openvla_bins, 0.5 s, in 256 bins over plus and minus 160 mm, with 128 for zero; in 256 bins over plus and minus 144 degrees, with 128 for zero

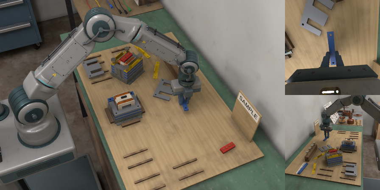R 172 26 1390, 1 65 76, 98 -16 13, 18. Base. Camera 1138, -1 -66 -76

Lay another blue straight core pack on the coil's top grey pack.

44 113 93 128 95 90 0 128 128 128
